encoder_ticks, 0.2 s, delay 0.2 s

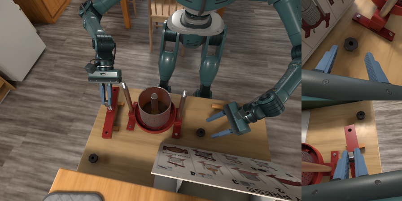R joints 23 58 -26 117 -138 65 32, 522 -308 916, 68 8 -72, 13 -99 1, 12. L joints 42 40 -53 88 -93 53 -46, 524 105 829, 23 -70 -67, -95 -32 1, 57. Torso joints 383. Base. Camera 806 -60 1472, -49 -13 -86, -19 98 -4
2311,2710,1753,3374,473,2790,2408,12,2522,2501,1448,3051,995,2653,1524,57,383,0,0,2048

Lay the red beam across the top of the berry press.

2451,2725,1761,3323,717,2819,2167,0,2521,2502,1448,3051,995,2653,1524,57,383,0,0,2048
